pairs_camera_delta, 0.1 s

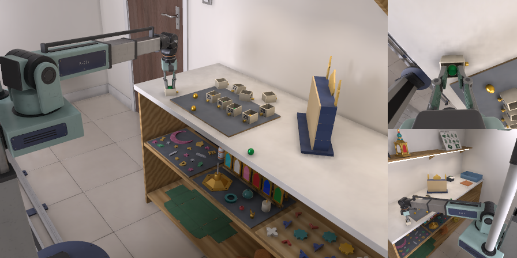R -120 -221 1922, 0 87 49, 98 -9 16, 22. Base. Camera 801, 1 -87 -49

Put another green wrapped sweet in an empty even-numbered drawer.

position x=+0 y=+9 z=+5 grip=-5 | base forward=+0 left=+0 turn_left=+0.0
